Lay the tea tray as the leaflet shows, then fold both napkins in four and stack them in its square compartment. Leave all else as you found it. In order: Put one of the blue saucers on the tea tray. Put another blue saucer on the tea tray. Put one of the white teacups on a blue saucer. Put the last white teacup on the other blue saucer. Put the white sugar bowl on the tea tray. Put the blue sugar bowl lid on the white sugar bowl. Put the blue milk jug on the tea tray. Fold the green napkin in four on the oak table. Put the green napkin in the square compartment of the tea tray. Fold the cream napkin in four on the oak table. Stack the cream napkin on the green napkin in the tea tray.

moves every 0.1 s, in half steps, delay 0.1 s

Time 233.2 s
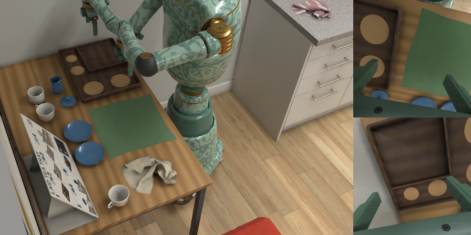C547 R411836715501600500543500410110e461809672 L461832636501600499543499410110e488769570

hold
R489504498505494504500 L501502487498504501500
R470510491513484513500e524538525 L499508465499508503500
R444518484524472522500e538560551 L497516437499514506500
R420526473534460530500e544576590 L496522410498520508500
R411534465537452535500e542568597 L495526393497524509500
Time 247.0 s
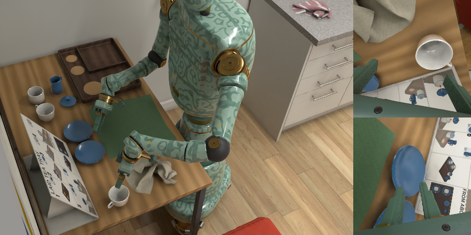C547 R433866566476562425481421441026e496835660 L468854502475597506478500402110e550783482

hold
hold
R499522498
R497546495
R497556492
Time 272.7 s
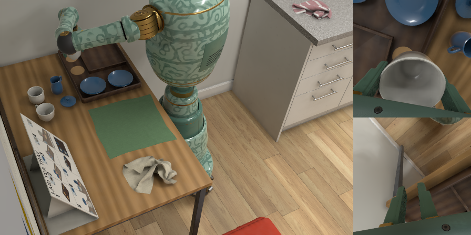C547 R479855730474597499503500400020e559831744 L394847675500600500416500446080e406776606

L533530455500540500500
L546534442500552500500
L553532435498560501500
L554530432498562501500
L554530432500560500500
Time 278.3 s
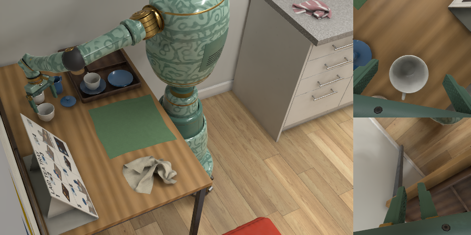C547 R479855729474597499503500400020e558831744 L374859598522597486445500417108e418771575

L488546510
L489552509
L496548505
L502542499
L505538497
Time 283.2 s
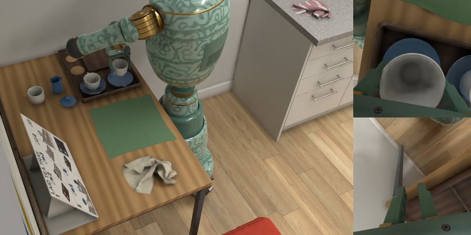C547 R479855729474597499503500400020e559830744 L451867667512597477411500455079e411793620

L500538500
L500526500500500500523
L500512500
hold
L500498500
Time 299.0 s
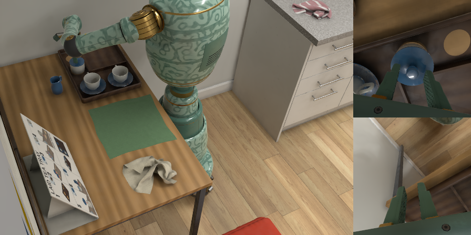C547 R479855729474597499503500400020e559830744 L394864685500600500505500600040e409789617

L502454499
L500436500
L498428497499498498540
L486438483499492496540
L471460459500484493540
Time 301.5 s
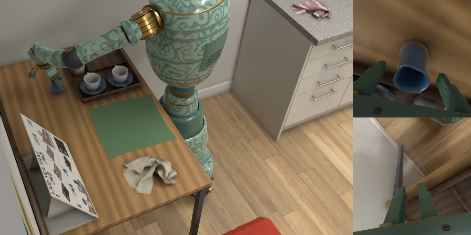C547 R479855729474597499503500400020e558831744 L375871646520597516438500578086e412786595

L508534505
L504522502
L500508500500500500460
L500500500500500500460
L503500501500500500460
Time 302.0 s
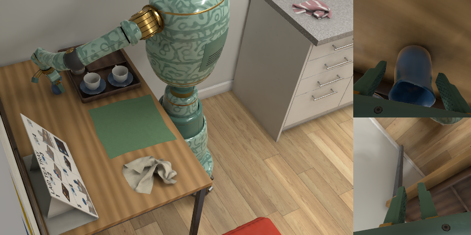C547 R479855729474597499503500400020e558831744 L376878647520597516437500578068e413790597

L502500499500500500460
L502500499500500500490
L500500500500500500490
L500500500500500500490
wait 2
L500478500
L500454500
L500434500
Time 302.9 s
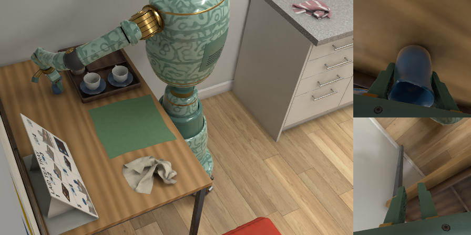C547 R479855729474597499503500400020e558831744 L376876647520597516437500578055e413789596

L501428504
L498428516
L496430534502498499500
L491440563502488499500
L488452591500478500500e478488555
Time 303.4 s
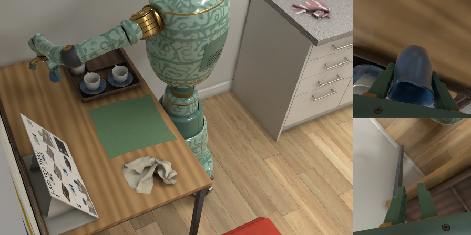C547 R479855729474597499503500400020e558831744 L375858651520597517437500577055e411781592

L488472610500460500500e478494569
L490490616500446500500
L491498618500438500500
L491502615503440501500
L491522608503446501500
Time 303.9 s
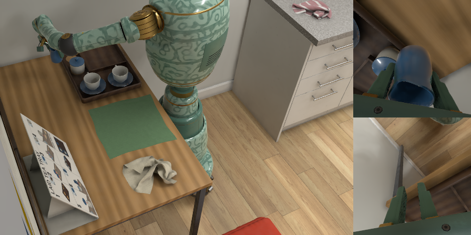C547 R479855729474597499503500400020e558831744 L372851680512597522411501546055e407781611

L493540595501456502500
L494542568501470502500
L497536543501482502500
L500520519
L501506504
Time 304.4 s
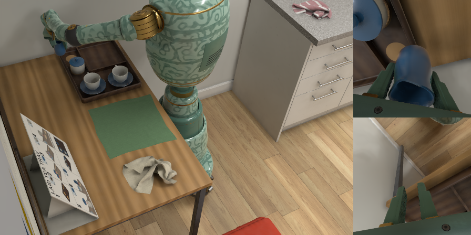C547 R479855730474597499503500400020e558831744 L370860703504597526401500512055e409786633

hold
hold
L520510513500498500500
L539520527
L549530535
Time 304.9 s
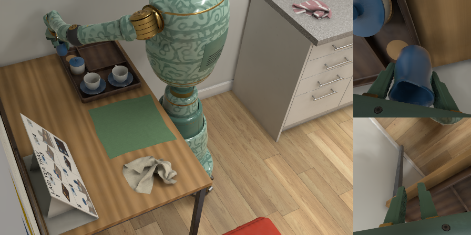C547 R479855729474597499503500400020e558831744 L373863705503597526401500510055e410787634

L548534538
L532540524
L514544507
L503536501
L502526499500500500522
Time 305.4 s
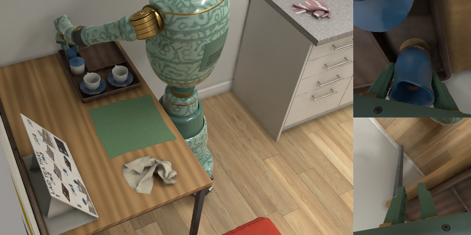C547 R479855730474597499503500400020e558831744 L382874712503597526401500511055e414793639

hold
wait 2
L500498500
hold
hold
L499478496e487482487
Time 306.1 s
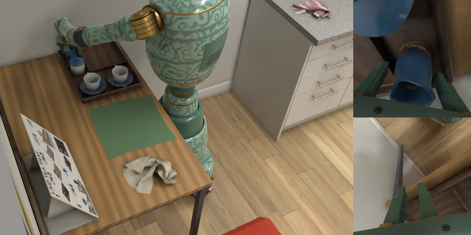C547 R479855729474597499503500400020e558831744 L382876712503597526401500510077e415794641

L500452493
L500434493
L505428492500502500474
L521428484497510502500
L544434472492520505500
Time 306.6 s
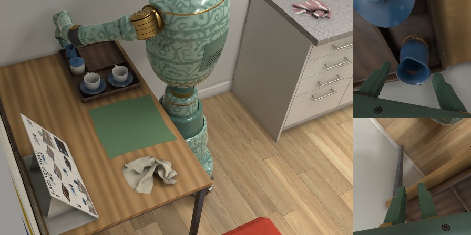C547 R479855729474597499503500400020e558831744 L382863710502597526401500511055e410787634

L574456457485532510500
L600478445481542515500
L608490442479546516500
L603492445481546515500
L582494457484536513500e495484489
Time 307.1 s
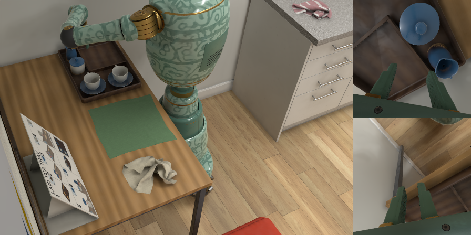C547 R479855729474597499503500400020e558831744 L403853698497599513409492541051e406780621

L556496468489524509500
L528496484495514503500
L511498495
hold
hold
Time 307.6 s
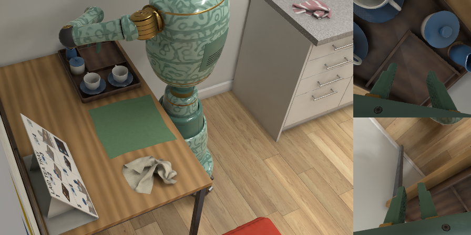C547 R479855729474597499503500400020e558831744 L416852691492599507420489560051e406778619

hold
B499500504
B496501512
B492502522
B489502531
B487503538
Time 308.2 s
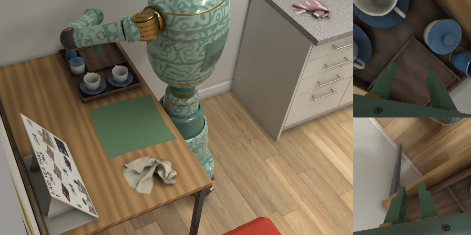C547 R477856726474597498506500400020e556831744 L416852685492599506418490557051e408778613

B484504546
B482504554
B479504561
B477504567
B476505570
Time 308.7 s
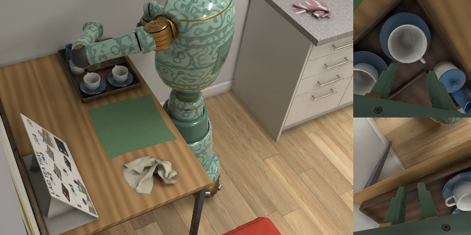C547 R472856708475597493525500403020e546831740 L419852656491599504409490540051e425778584

B474505575
B473505578
B473505580
B472505580
B473505579
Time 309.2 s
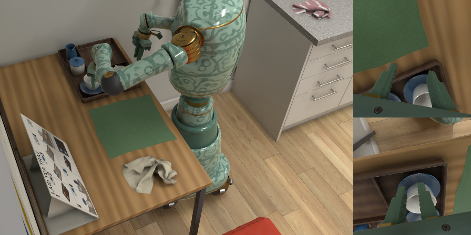C547 R470855679478597486552500414020e532831732 L435852615490599502401490512051e461778547

B473505579
B474505576
B475505573
B477504568
B478504562
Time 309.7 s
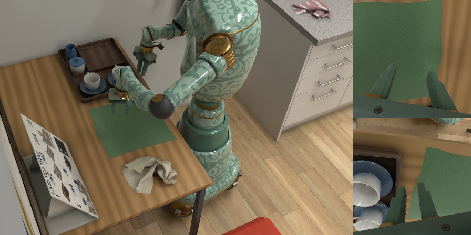C547 R477855651483597481575500433020e521831719 L462852579490599499402490483051e507778522

B480504556
B484504549
B486503541
B489502533
B492502525
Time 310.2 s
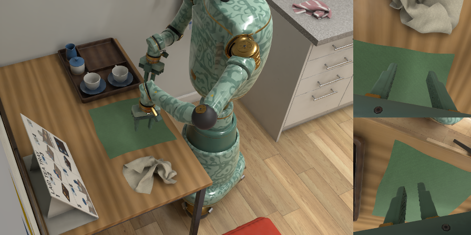C547 R487855633487597478587500450020e516831709 L487852559490599497408490463051e543778513

B495502515
B497501506
hold
hold
hold
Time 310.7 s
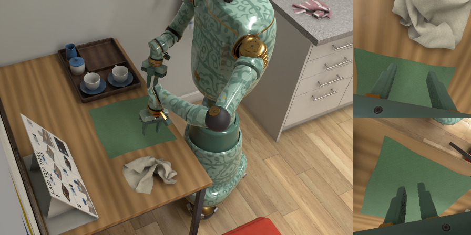C547 R490855629488597477589500455020e515831706 L494852555490599496410490459051e552778512

hold
R483498506504490499530
R463494512510476501500
R440492518514460503500
R428492521517448504500
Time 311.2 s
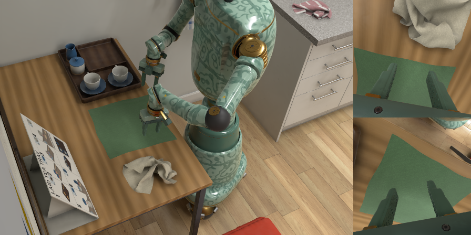C547 R486855630490597479593502463050e511829706 L494852555490599496410490459051e552778512

R420490523518442505500
R418488525519440507500e450470492
R420490523517442508500e459476488
R428490521514446507500e466478488
R444492517512458507500
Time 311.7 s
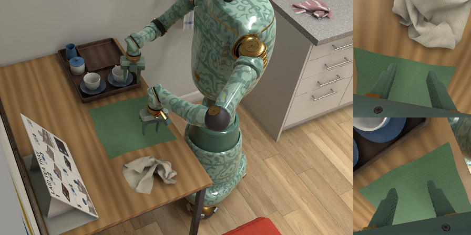C547 R464853637493599492598508517050e495820705 L494852555490599496409490459051e552778512

R462494511507472507500
R482496505503486505500
hold
hold
hold
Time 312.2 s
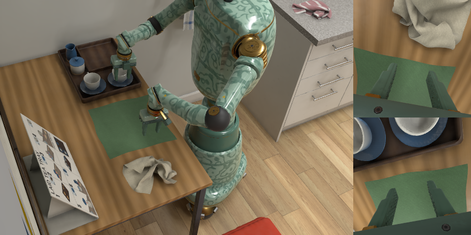C547 R455852639491599496591510540050e492818703 L494852555490599496410490459051e552778512

hold
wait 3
R500518493502498499500 L495520508501500497500
R499542484502498496500 L486544516502498496500
R498566475503498493500 L479566523503498493500
R498582468503496491500 L475582528503498493500
